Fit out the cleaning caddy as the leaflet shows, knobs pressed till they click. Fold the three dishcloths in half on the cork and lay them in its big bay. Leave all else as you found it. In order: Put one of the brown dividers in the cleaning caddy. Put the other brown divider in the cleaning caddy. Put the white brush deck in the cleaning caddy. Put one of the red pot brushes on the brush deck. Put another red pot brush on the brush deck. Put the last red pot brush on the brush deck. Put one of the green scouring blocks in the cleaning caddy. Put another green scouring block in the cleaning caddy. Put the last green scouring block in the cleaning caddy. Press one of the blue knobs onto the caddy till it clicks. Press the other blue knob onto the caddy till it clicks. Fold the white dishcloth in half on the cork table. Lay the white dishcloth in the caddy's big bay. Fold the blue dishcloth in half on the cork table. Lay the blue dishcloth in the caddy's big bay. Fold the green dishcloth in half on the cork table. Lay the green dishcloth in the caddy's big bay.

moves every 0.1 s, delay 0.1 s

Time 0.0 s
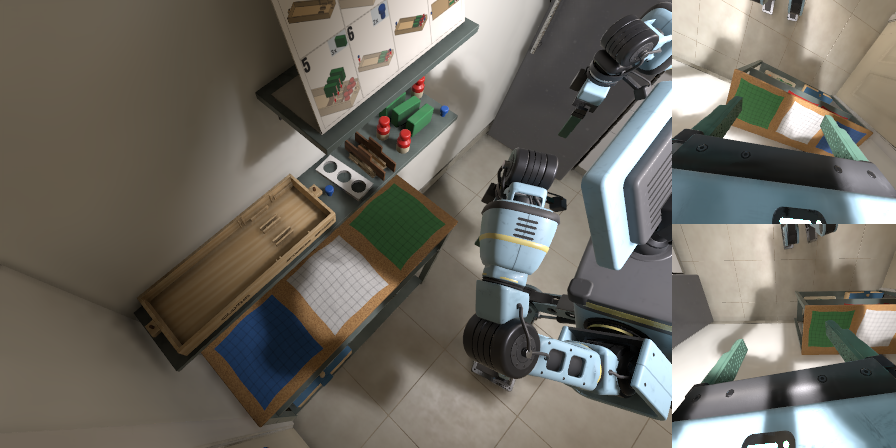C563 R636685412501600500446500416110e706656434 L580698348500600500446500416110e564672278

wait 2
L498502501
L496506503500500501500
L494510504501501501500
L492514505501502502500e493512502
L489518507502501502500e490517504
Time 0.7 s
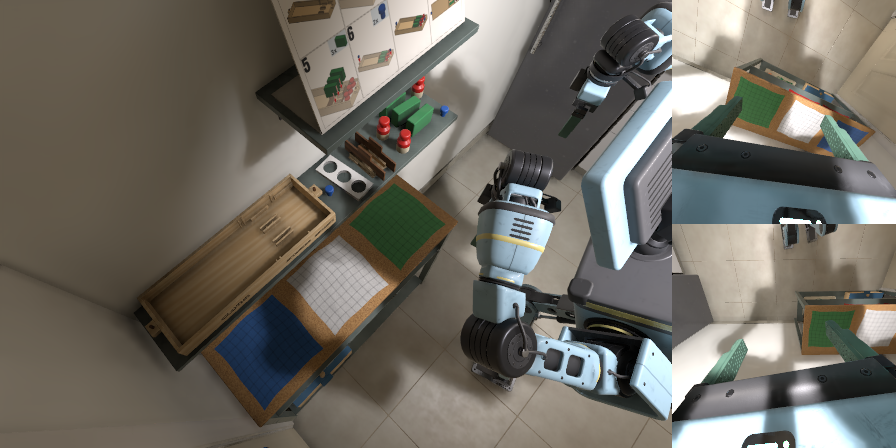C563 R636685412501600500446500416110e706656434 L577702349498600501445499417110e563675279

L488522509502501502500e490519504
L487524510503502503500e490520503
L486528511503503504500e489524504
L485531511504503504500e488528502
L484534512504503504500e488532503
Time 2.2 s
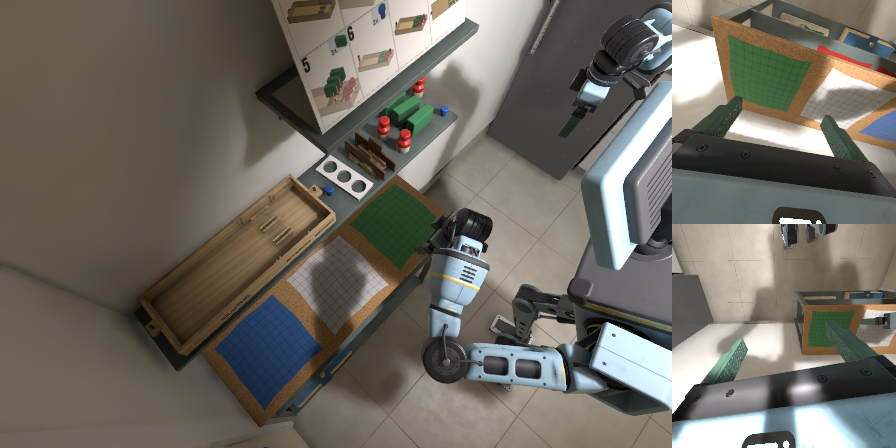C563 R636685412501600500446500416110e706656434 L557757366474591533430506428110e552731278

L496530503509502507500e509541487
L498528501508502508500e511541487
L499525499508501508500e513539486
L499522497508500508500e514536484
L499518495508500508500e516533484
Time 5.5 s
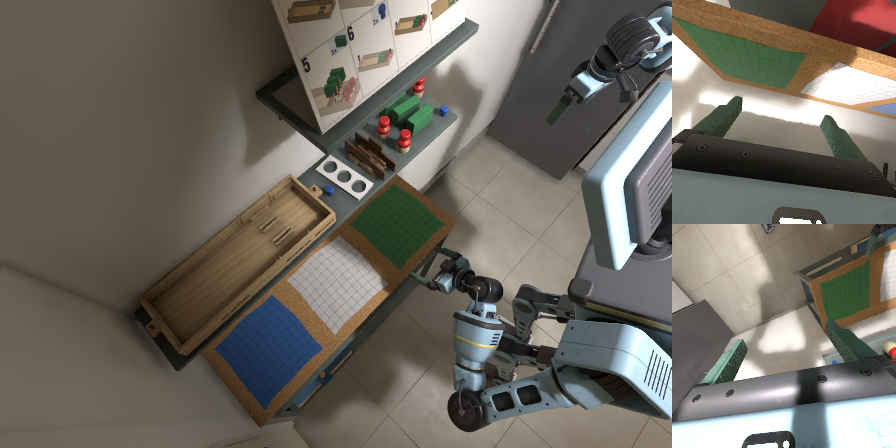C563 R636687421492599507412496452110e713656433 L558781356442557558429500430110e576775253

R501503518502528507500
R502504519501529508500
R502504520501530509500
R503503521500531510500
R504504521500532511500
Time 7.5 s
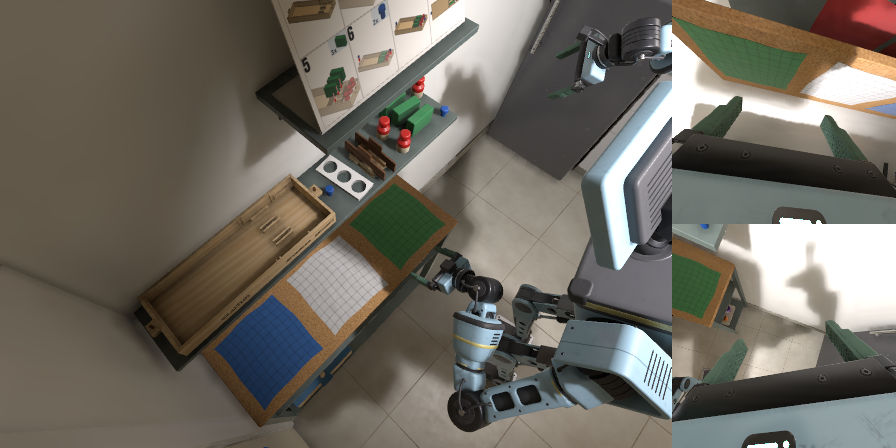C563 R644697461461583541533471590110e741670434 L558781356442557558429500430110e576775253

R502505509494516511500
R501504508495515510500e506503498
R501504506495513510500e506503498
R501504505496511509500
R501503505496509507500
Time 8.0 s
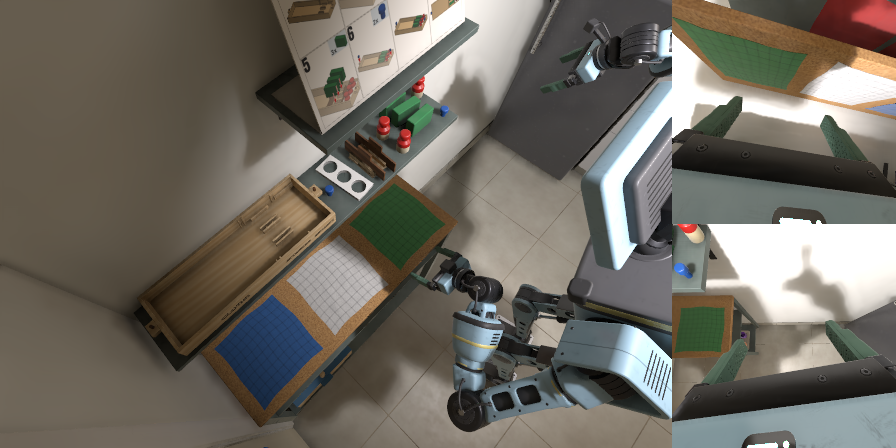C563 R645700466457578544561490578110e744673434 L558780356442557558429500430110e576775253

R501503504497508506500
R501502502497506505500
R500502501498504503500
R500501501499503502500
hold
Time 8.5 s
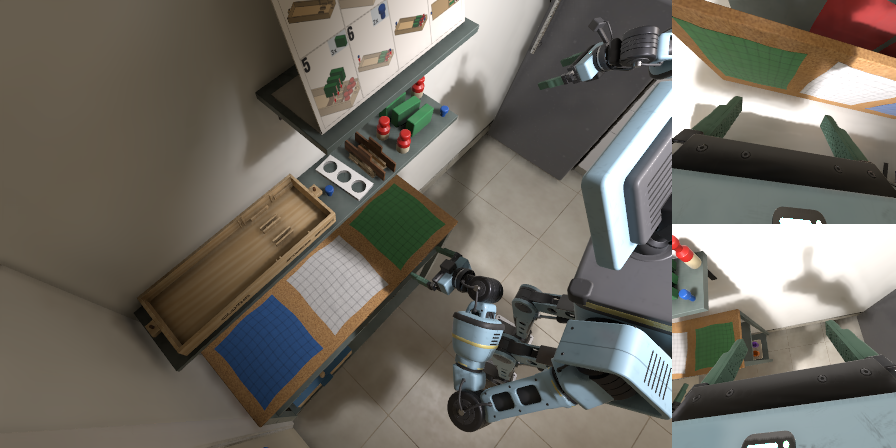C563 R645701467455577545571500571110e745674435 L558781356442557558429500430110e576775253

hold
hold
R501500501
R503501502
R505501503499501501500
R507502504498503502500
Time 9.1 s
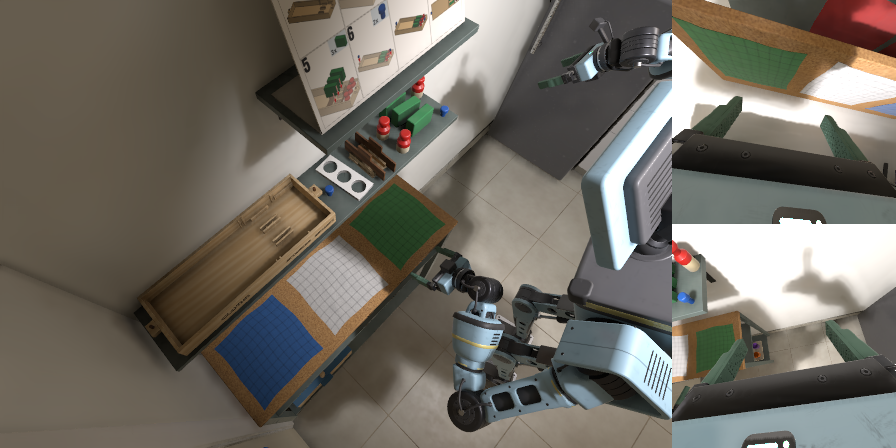C563 R646701468455577546572501570110e746676435 L558781356442557558429500430110e576775253

R509503505498504502500
R511505505498503502500
R512506505497503502500
R513507505496504502500
R513509505496505502500
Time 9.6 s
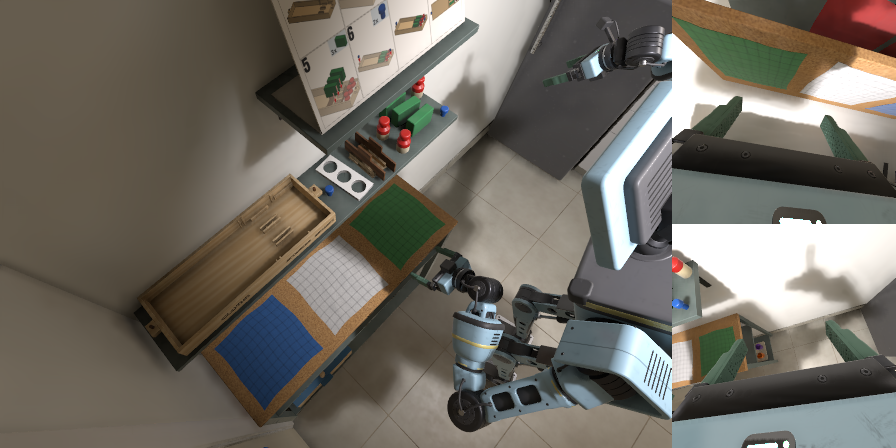C563 R652704471455577545576507565110e751683436 L558781356442557558429500430110e576775253

R512510505496504503500
R510511504495504503500e508522505
R508513502495503503500e505523506
R506514501495503502500e503524508
R503514499494502502500e500526510
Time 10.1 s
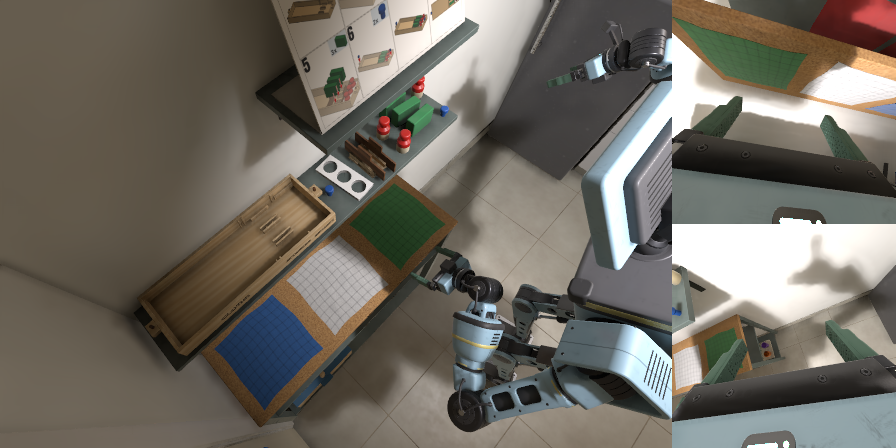C563 R657710472453578541579517558110e754695439 L558780356443557558429500430110e576775253

R499514498494501502500e497526511
R496514496495501502500e495525511
R493513494496500502500e491524512
R489512492496499501500e489522513
R486510490497498500500e484520515
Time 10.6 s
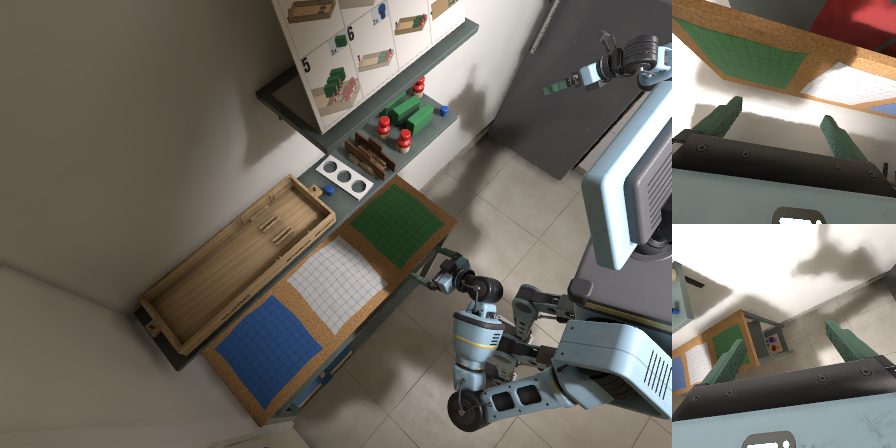C563 R654717470450580534579526556110e750708445 L558781356442557558429500430110e576775253

R485508488498497500500e481516515
R483505488499497500500
R482502487500496499500
R481500486501496498500e476507513 Le500500499
R481498485502496498500e476502512
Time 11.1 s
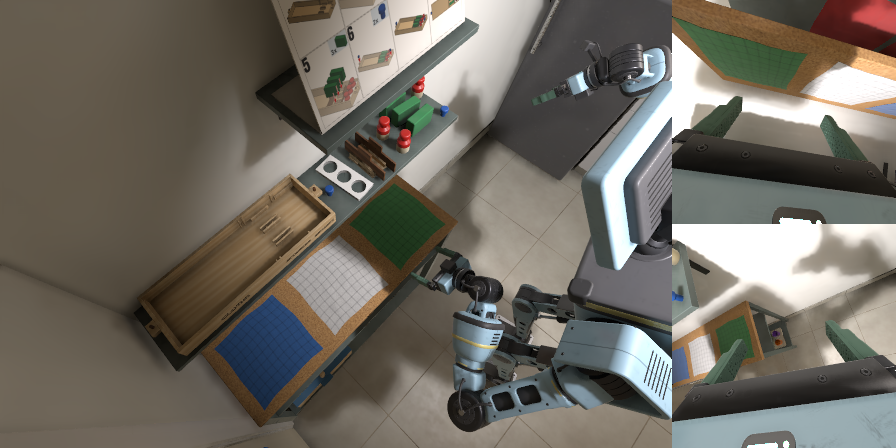C563 R646720463450581529576525560110e739714453 L558781356442557558429500430110e576775253

R481496484504496498500e474498511
R482495484504496497500e476495510 Le500498499
R485494486504497498500e478493507
R487492487506497498500e479491506 Le499499500
R488492488506498497500e480489505
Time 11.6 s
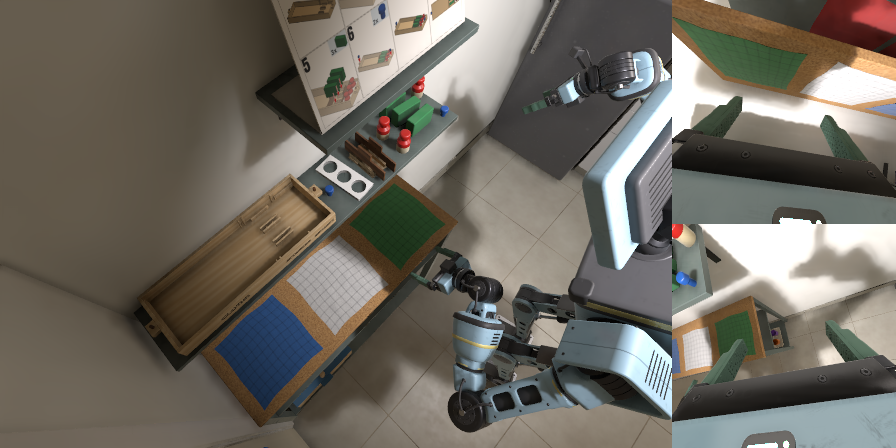C563 R637717455451581533572517567110e727712457 L558781356442557558429500430110e576774252

R489491489506498497500e482487504 Le500504502
R491491490506498498500e485487502
R493492491506499498500e487489502
R494492492506499498500e487488501
R495493494505499499500e490490500
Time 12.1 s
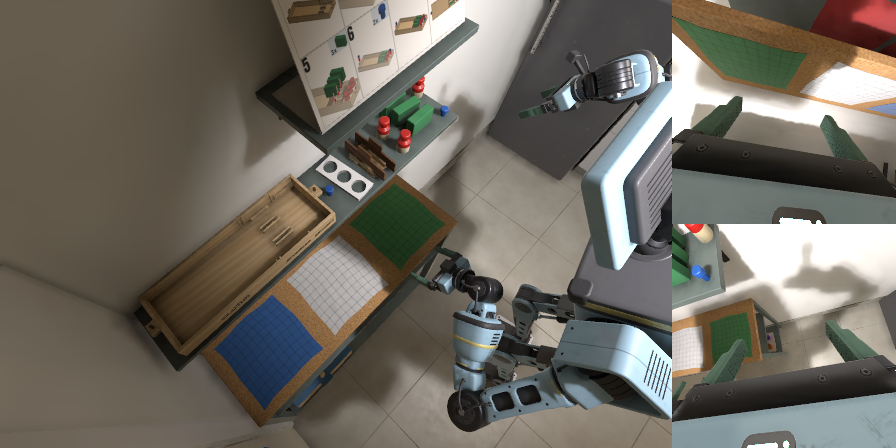C563 R632712450454579541571506570110e718705459 L558780356442557558429500430110e576775253

R496494495504500499500e492491500
R498495496504500499500e493491499
R498496497503500499500e496492499
R499498498e497495499
Re498499500
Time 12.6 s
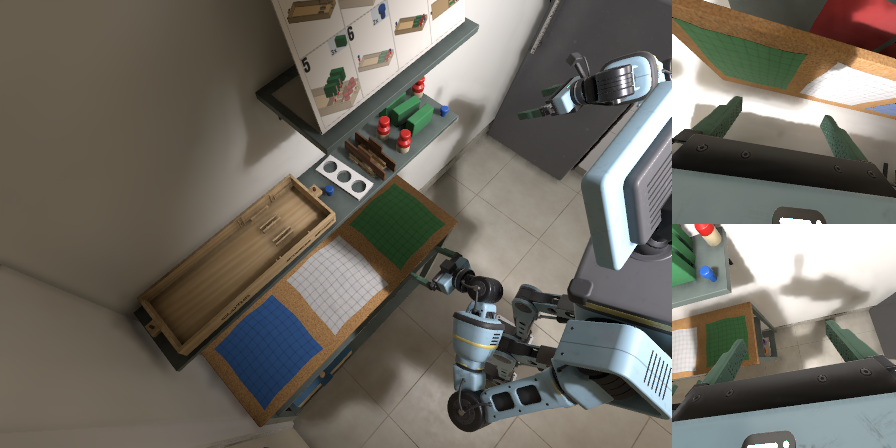C563 R631710448455577545571500570110e715701458 L558781356442557558429500430110e576775253

R500499500
hold
hold
R500500500501500500500
Le510511503
Le521522506
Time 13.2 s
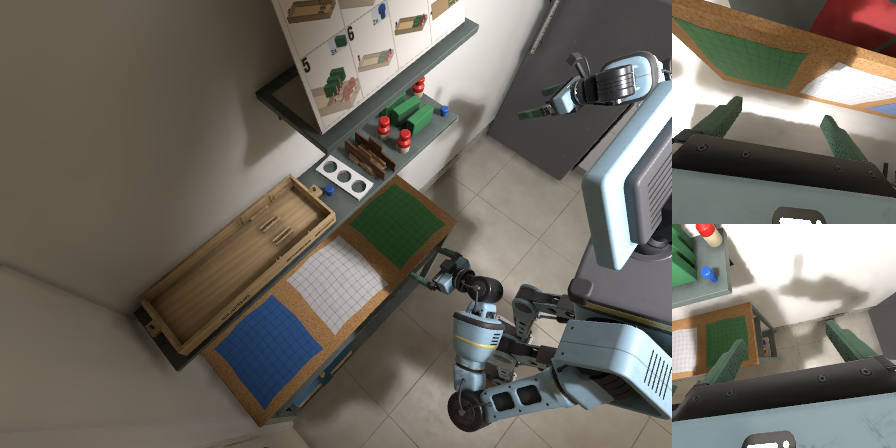C563 R631709448455576546571500570110e715701459 L558780356442557558429500430110e578777253

Le528527509
R500500500 Le530526511
L500501500e532524512
Le534523514
Le535522516
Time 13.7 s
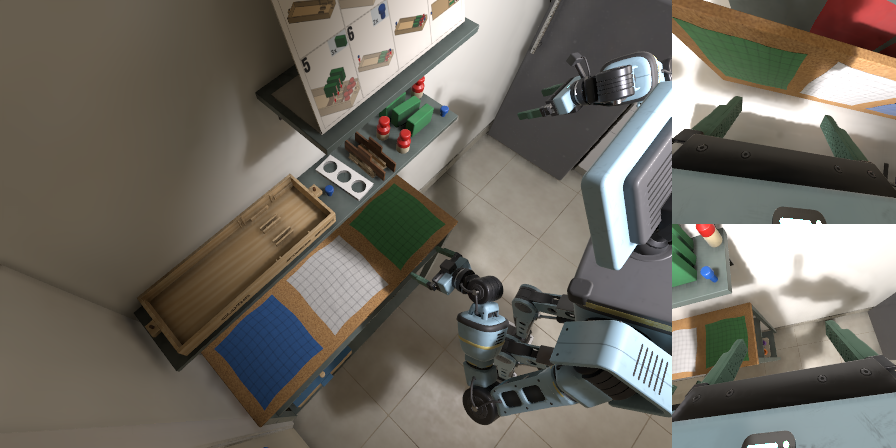C563 R631709448455576546571500570110e715701459 L558781357443557559429500430110e594790259

L500501499e536520519
Le535516519
L500500499500499500500
hold
hold
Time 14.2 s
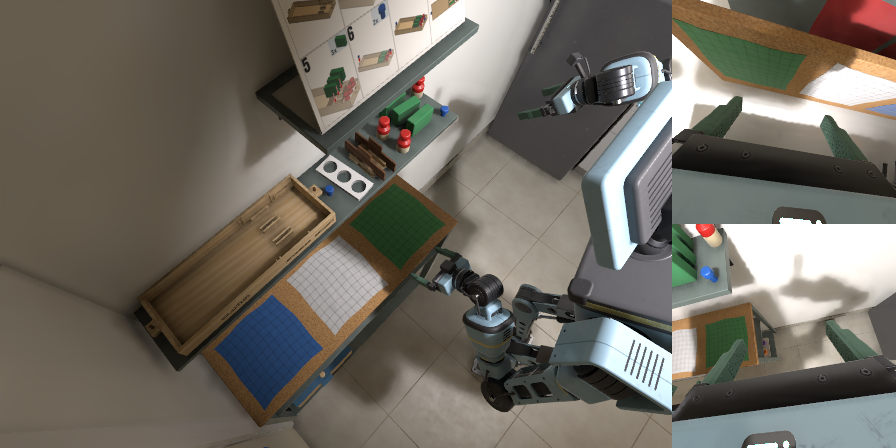C563 R631710448455576546571500570110e715701459 L558781356442557558429500430110e607797266

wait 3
B501502500
B503505500
B505508500
B507512500
B508515500
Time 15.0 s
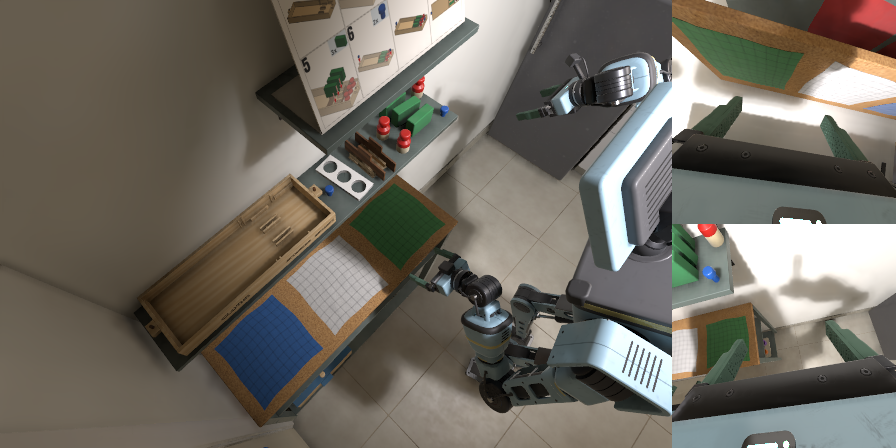C563 R628710447455576546571500570110e711701457 L555781355442557558429500429110e603796264

B510518500
B512521500
B513524500
B514526500
B516529500
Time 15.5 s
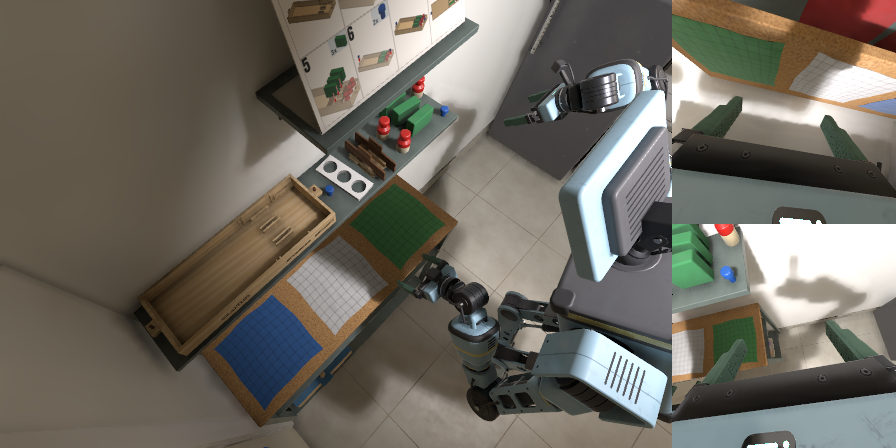C563 R617710441455576546571500570110e700701451 L544781349442557558429500429110e592796258

B518531500
B519533500
B519535500
B520536500
B521537500
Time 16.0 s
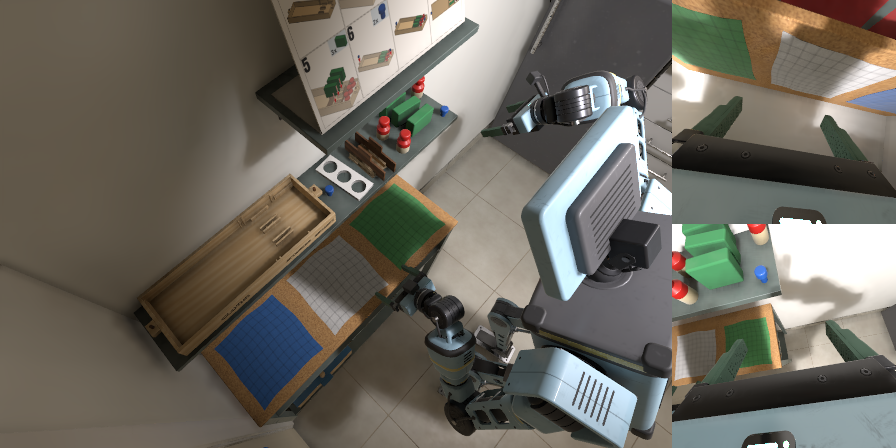C563 R599710431455576546571500570110e681701441 L526781340442557558429500429110e573796248

B521538500
B521539500
L500500500 B522540500
B522540500
B522539500
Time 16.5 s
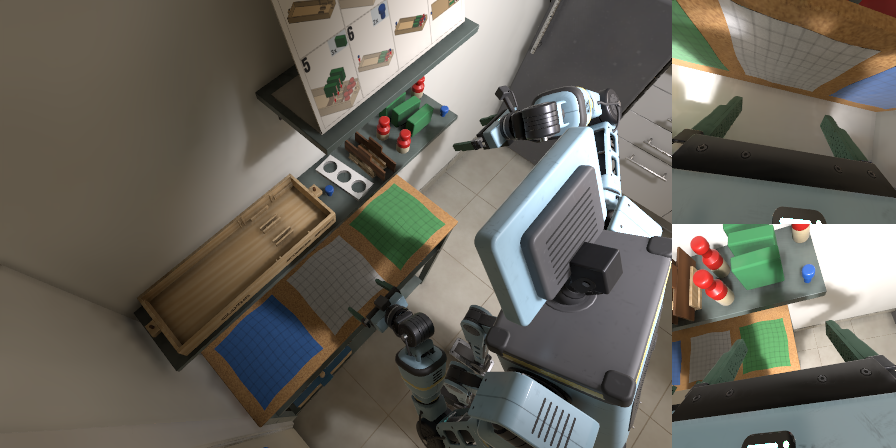C563 R578709420455576546571500570110e660701429 L505781328442557558429500429110e552796237

B522538500
B521538500
B521537500
B520536500
B519534500
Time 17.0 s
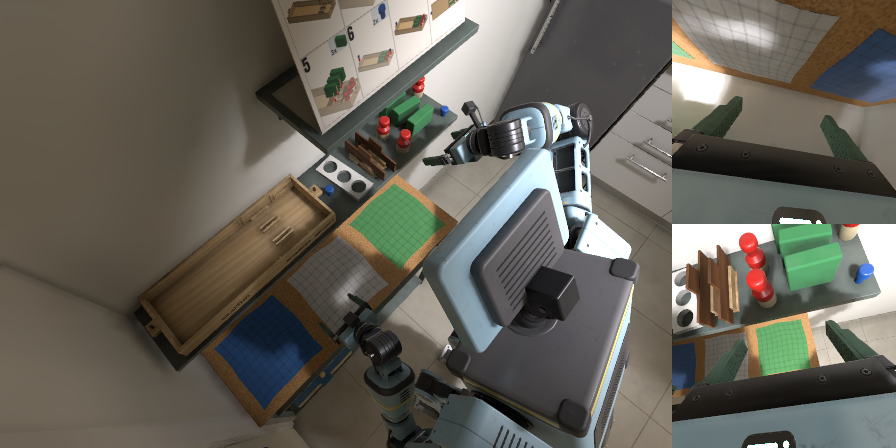C563 R557709409455576546571500570110e639701419 L484781317442557558429500429110e531796226

B518532500
B517530500
B516528500
B514526500
B512523500
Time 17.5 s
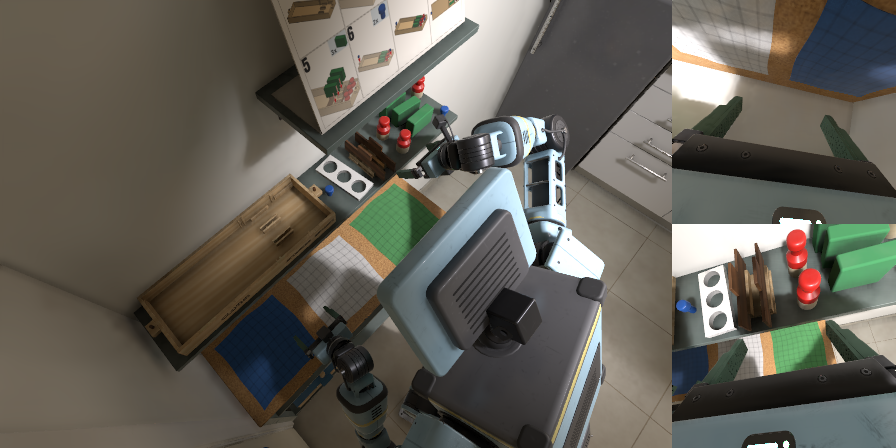C563 R540710400455576546571500570110e623701410 L467781308442557558429500429110e515796217

B511520500
B510517500
B508514500
B506510500
B504507500
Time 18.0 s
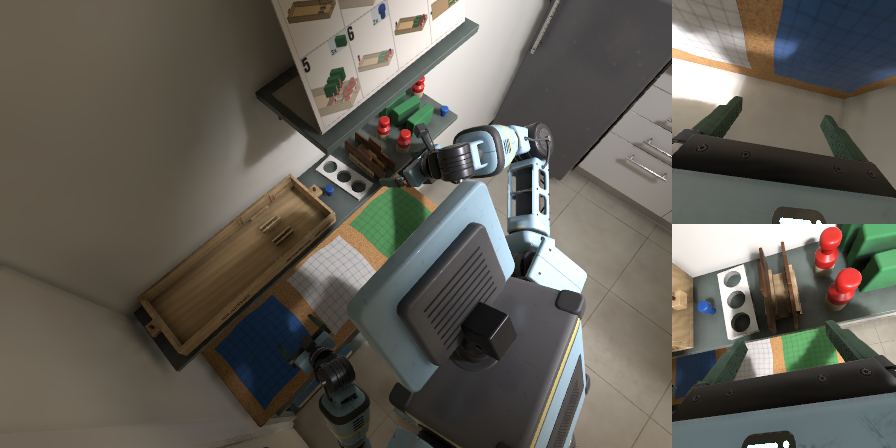C563 R530710395455576546571500570110e614701405 L457781303442557558429500429110e506796213

B502504500
hold
hold
hold
R493497505500501500460
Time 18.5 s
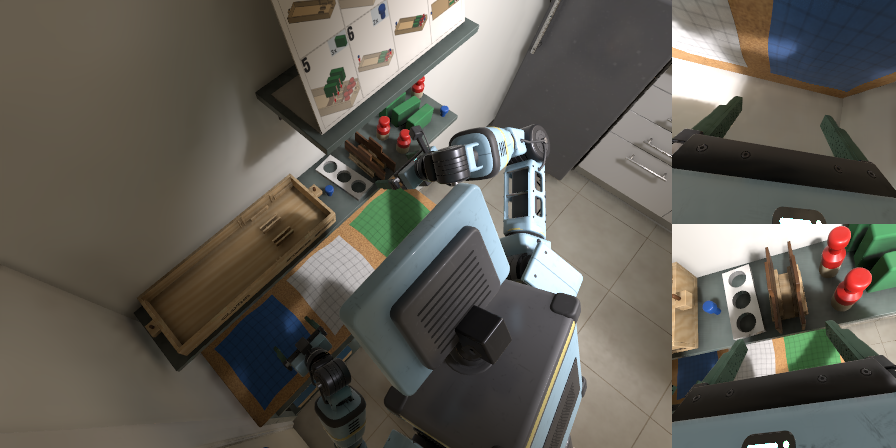C563 R529710394455576546571500570110e613701405 L456781303442557558429500429110e505796212

R486494510500501500460
R483493512500501500460
R484493511500502500460
R484492511500502500460
R484493511500501500469
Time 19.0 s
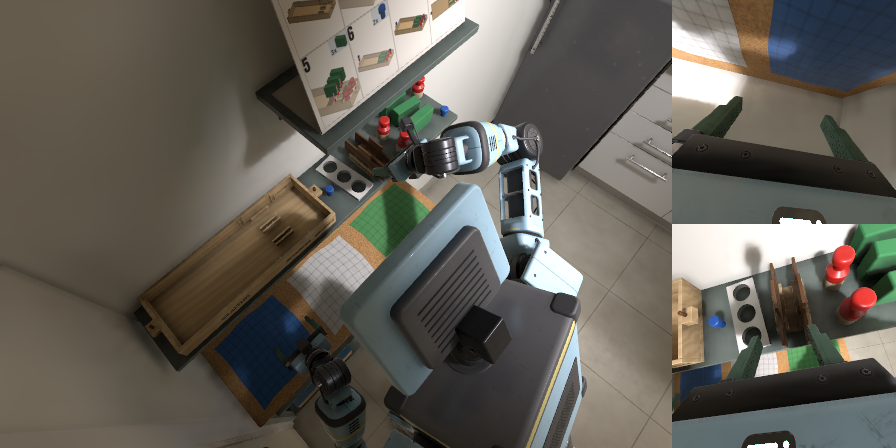C563 R522706399456577547573500569050e606699405 L456781303442557558429500429110e505796212

R485498512
R487502513
R488504513
R489504511
R493503507
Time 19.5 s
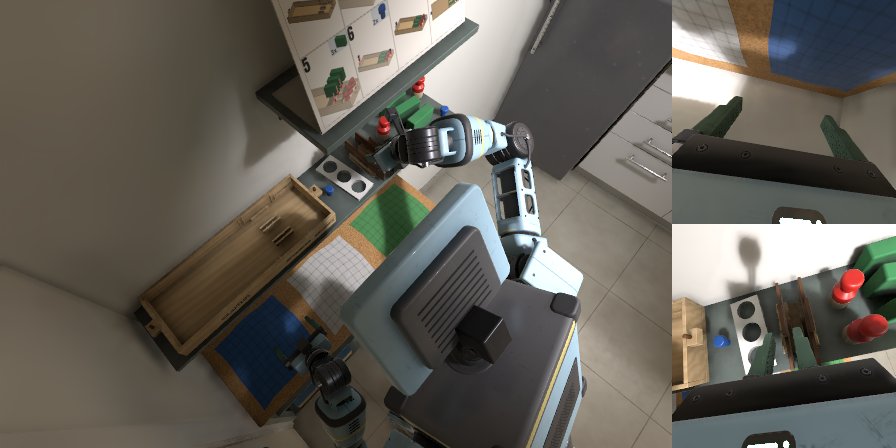C563 R514706406456577547573500568026e601700405 L456781303442557558429500429110e505796212

hold
hold
hold
R497505503
R494510507500501500500
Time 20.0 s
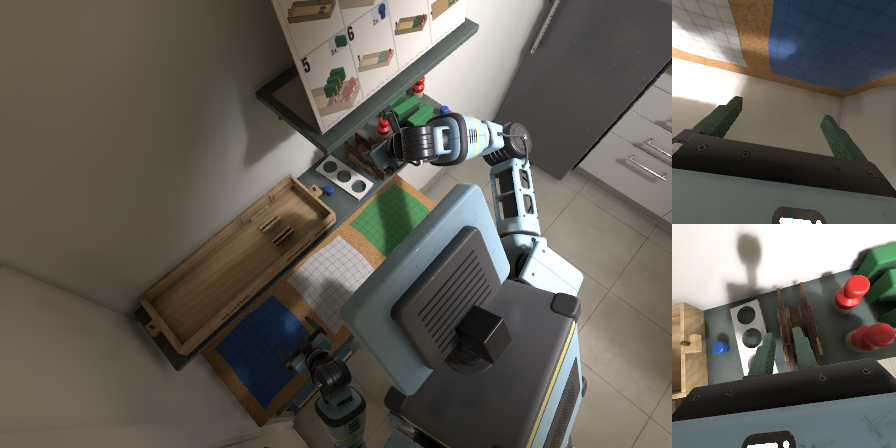C563 R513707407456577547573500568026e601700406 L456781303442557558429500429110e505796212

R494513508
R494513508e501501500
R493512508e500501500
R494511507
R496507504
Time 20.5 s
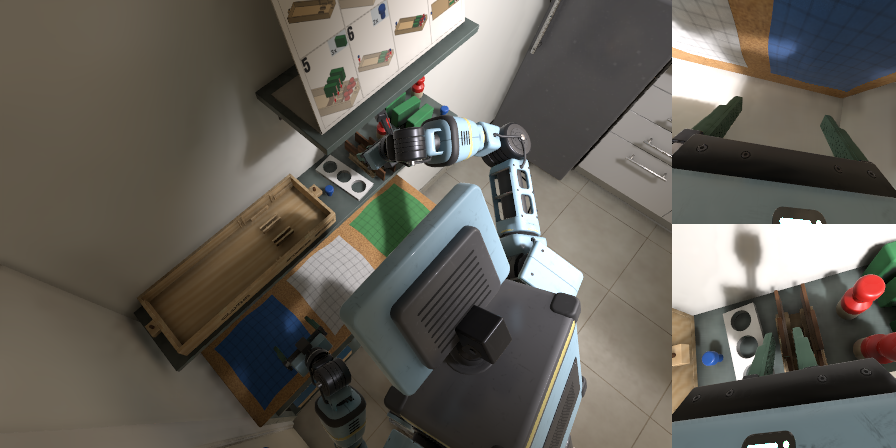C563 R509714411457577547574500568026e601702406 L456781302442557558429500429110e505797212

R499502502
R500500500
hold
R500500500500500500474
hold
hold
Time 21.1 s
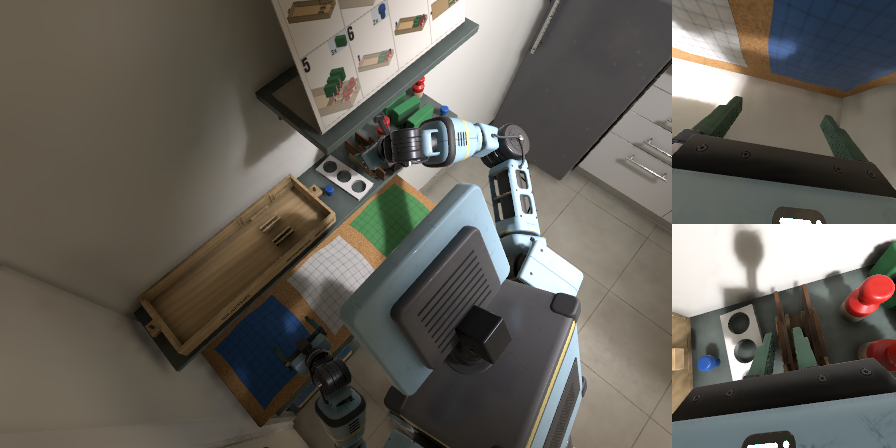C563 R509715412457577547574500568017e601702406 L456781303442557558429500429110e505797212

hold
hold
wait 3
R500495500
R500490500
R500488499
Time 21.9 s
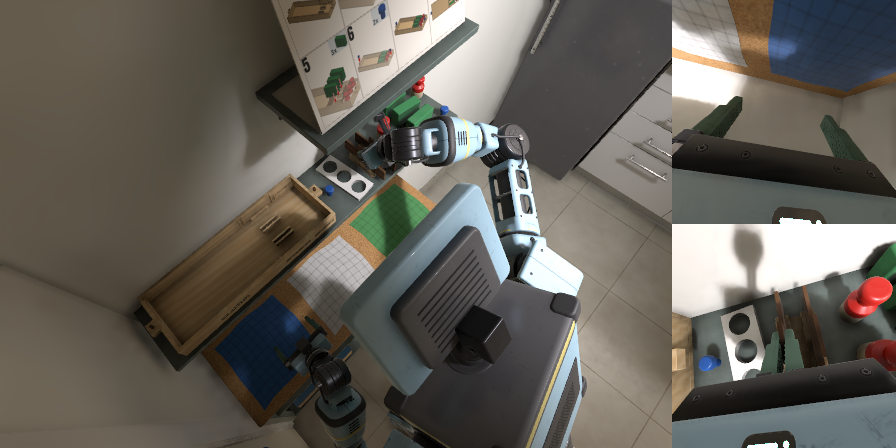C563 R509713412457577547574500568005e600702406 L456781303442557558429500429110e505797212

R500488499
R500488500
R499487500
R496478496
R491470491
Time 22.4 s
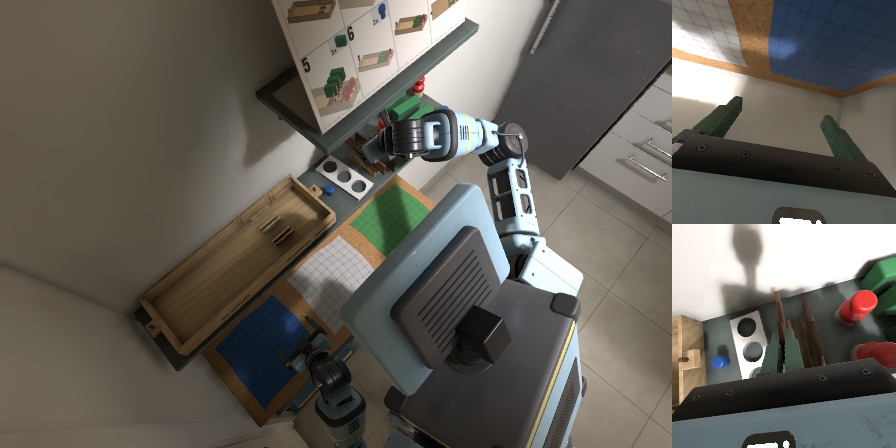C563 R508705412457577547574500568005e597698405 L456781303442557558429500429110e505797212

R480477481
R470492473500499500500
R465499470e466489491
R464500469e466489489
R464500468e463489486
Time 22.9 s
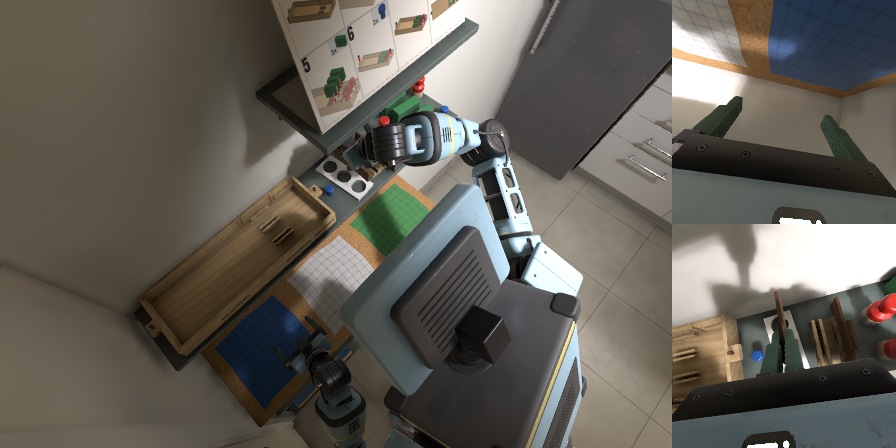C563 R493699398456577547573500568005e580691400 L456781303442557558429500429110e505797212

R465500469500499501500
R465500469
R465500469500499500500
R465500469
R465500469
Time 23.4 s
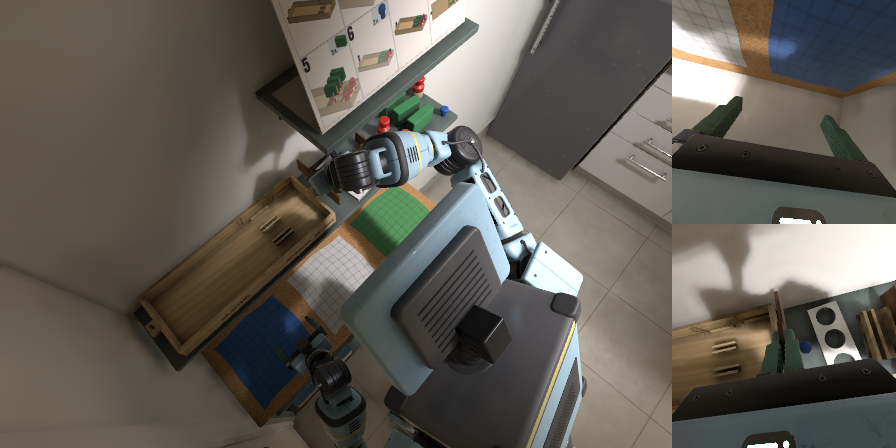C563 R474699381456577546572500569005e560687390 L456781303442557558429500429110e505796212

R465500469
R465500469500499501500
R465499469
R465499469500499500500
R465499468
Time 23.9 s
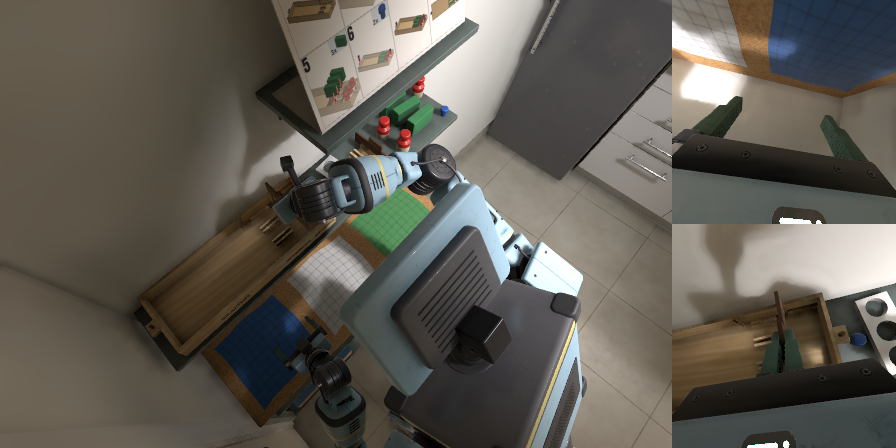C563 R455699364455577546572500570005e542684373 L456781303442557558429500429110e505796212

R466501470
R474503476
R482505483
R486507487
R487507488
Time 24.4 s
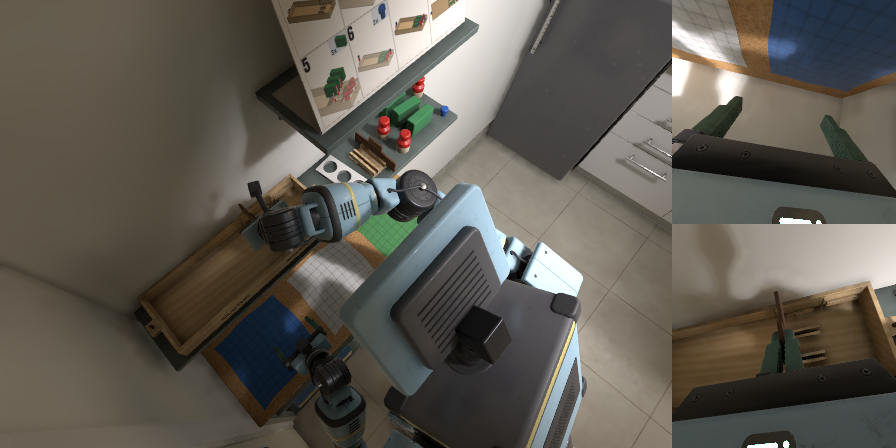C563 R442701352455577546572500570005e532685358 L456781303442557558429500429110e505796212

R492505492500499500500
R497502497
hold
hold
hold
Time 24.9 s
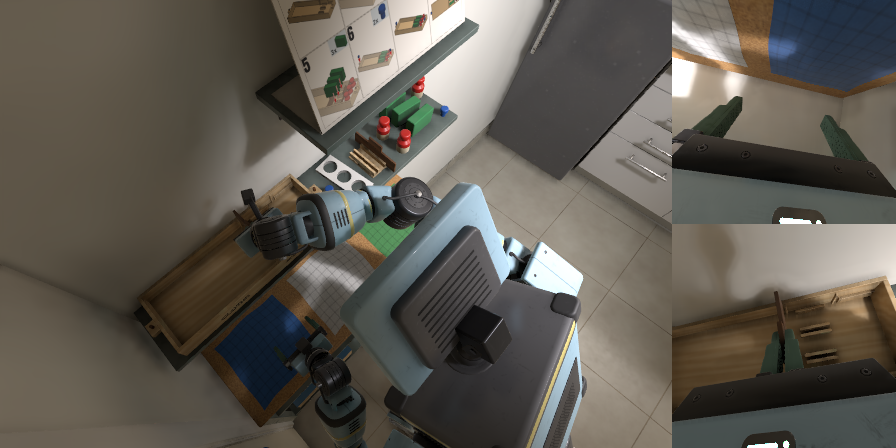C563 R440702350455577545571500570005e531685356 L456781303442557558429500429110e505796212

R500502500
R501504502
R500505502
R500505501
R500506499
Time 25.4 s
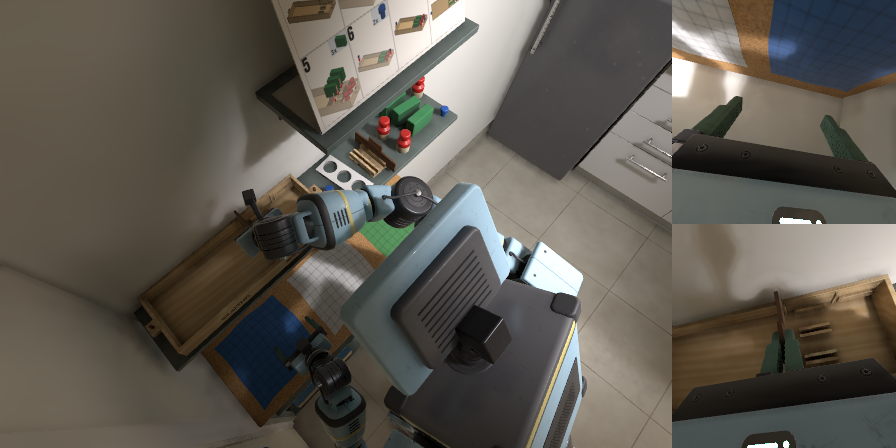C563 R440704350455577546571500570005e531686357 L456781303442557558429500429110e505796212

R500507500
R500500500499500499500
hold
hold
R500500500
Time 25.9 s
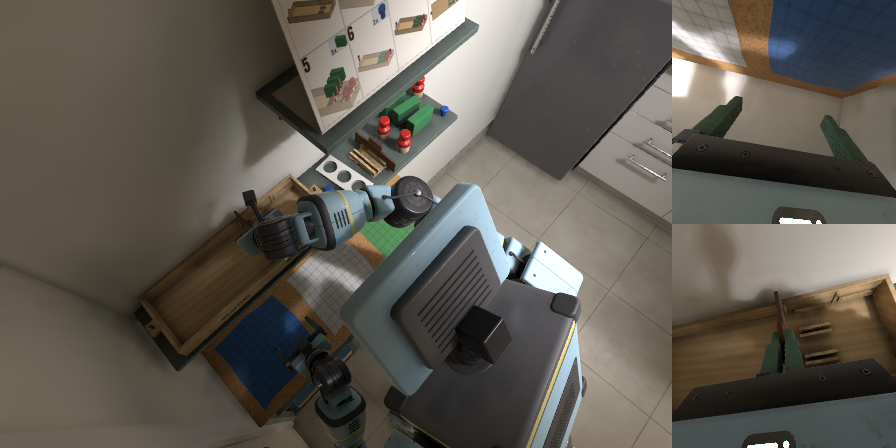C563 R440704350455577546571500570005e531686357 L456781303442557558429500429110e505796212

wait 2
R500500499
R501500498
R501501498500500499500
R501503499
R500505500
R500506500
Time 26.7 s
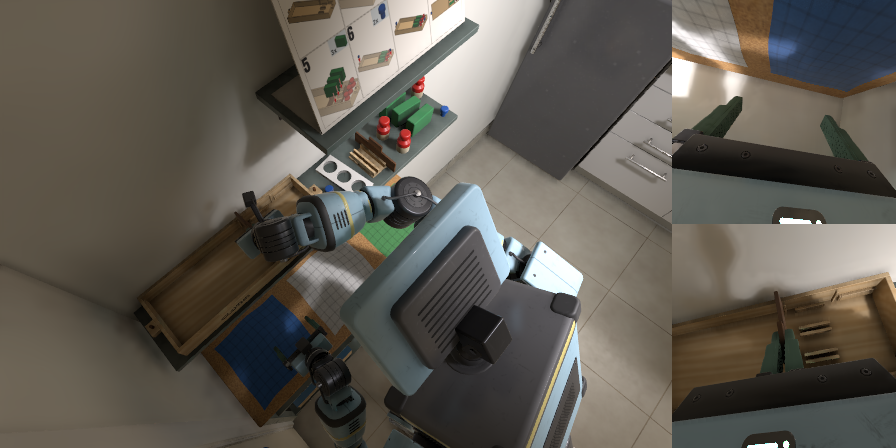C563 R440705350455577546571500570005e531687357 L456781303442557558429500429110e505796212

R500505500
R500505500
R500506500
R500506500
R500506500
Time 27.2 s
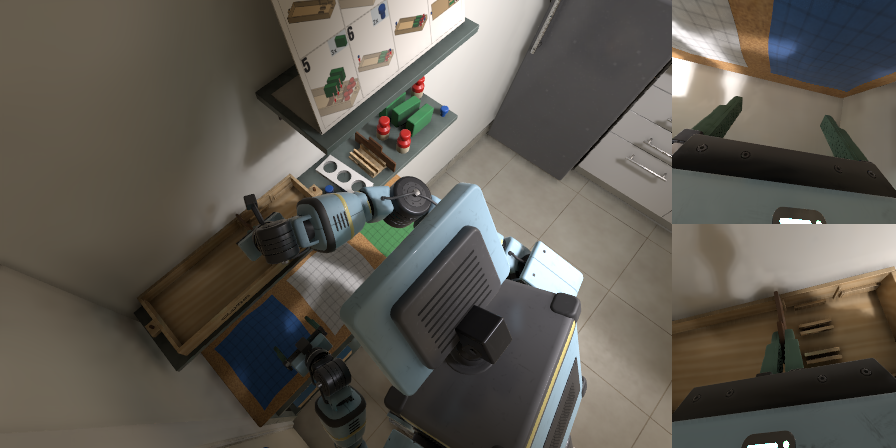C563 R440708350455577546571500570005e530688358 L456781303442557558429500429110e505796212

R500505500
R500505500
R500505500
R500506500
R500506500
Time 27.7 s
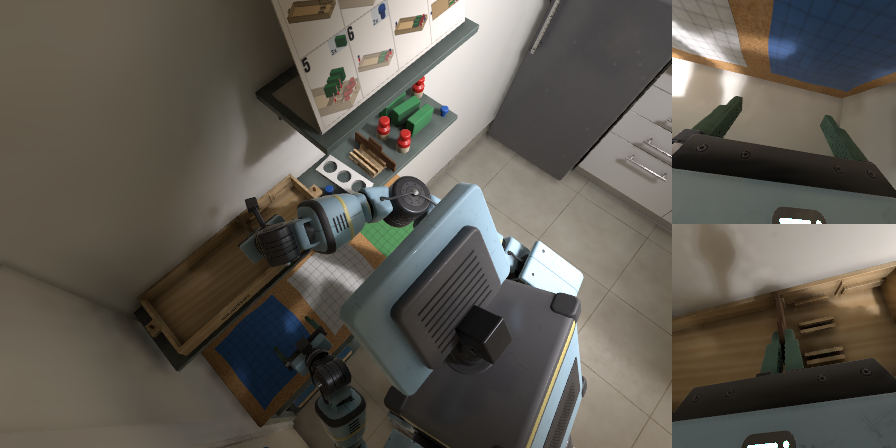C563 R440711350455577546571500570005e530690359 L456781303442557558429500429110e505796212

R500506500
R500506500
R500506500
R500505500
R500505500
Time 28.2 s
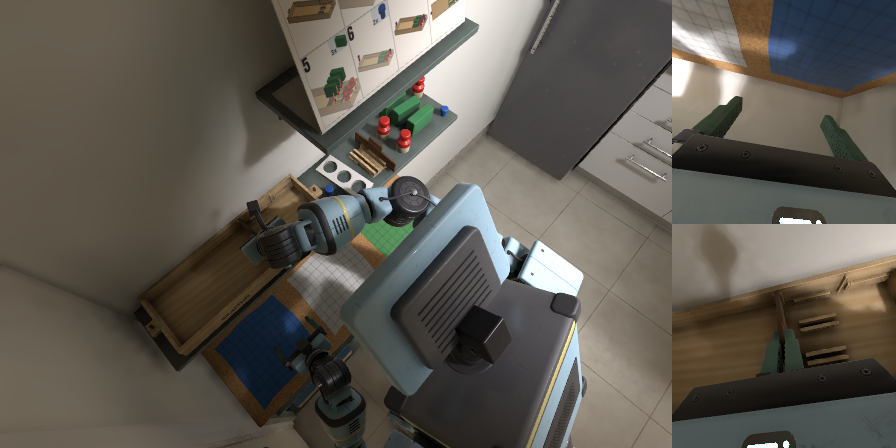C563 R440714350455577546571500570005e530691360 L456781303442557558429500429110e505796212

R500500500
hold
hold
hold
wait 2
R500500500500500500521
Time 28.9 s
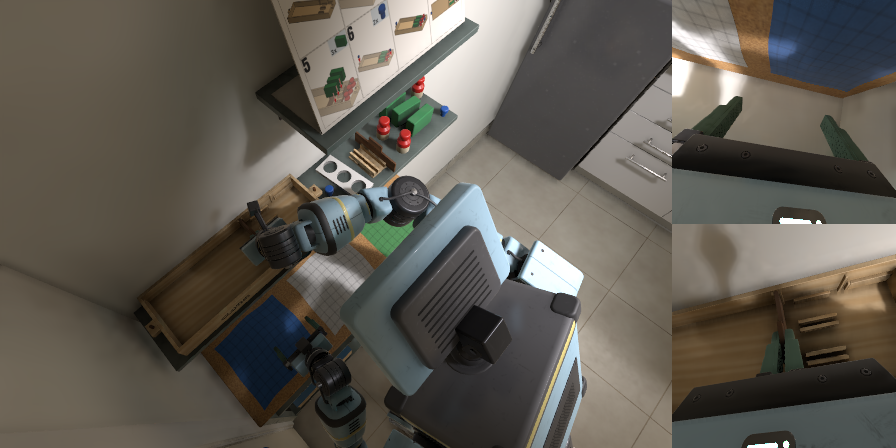C563 R440714350455577546571500570005e530691360 L456781303442557558429500429110e505796212

hold
hold
hold
hold
hold
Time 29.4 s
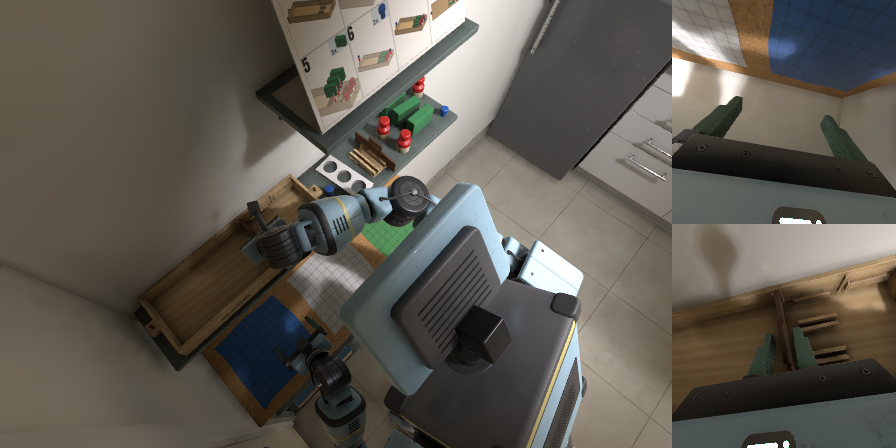C563 R440714350455577546571500570026e530691360 L456781303442557558429500429110e505796212

hold
hold
R502490498
R504480496
R505475495
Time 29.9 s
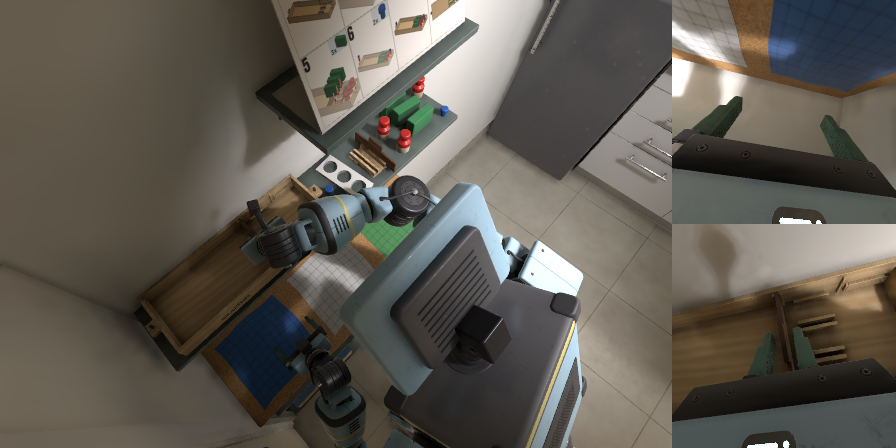C563 R441709349455577546571500570026e531689359 L456781303442557558429500429110e505796212

R504478496
R502486498
hold
hold
R500500500
R503500502
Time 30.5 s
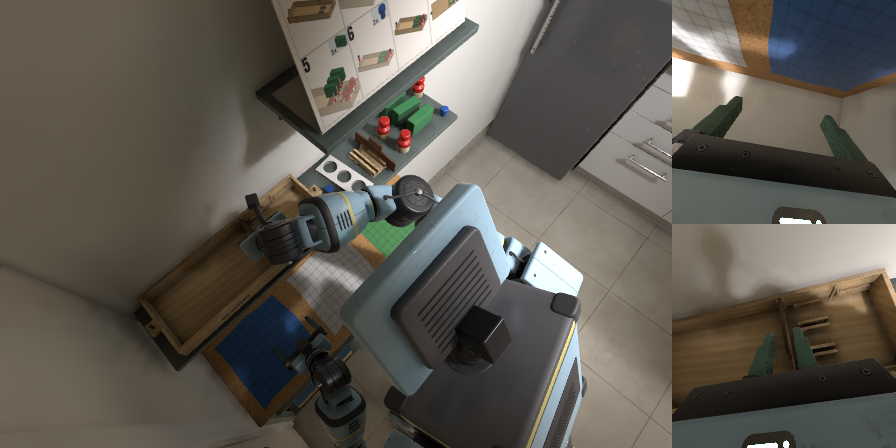C563 R442703348455577546571500570026e531686357 L456781303442557558429500429110e505796212

R516500514
R530500527
R538500535499501501500
R539500534
R538500533
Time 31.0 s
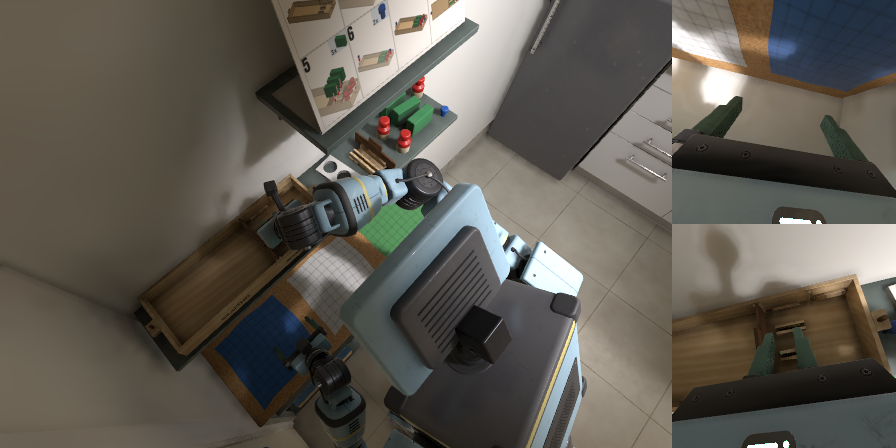C563 R455703360455576546572501570026e543687376 L456781303442557558429500430110e505796212

R538500533
R539500534500501499500
R539500533
R538500533
R537500533500501500500
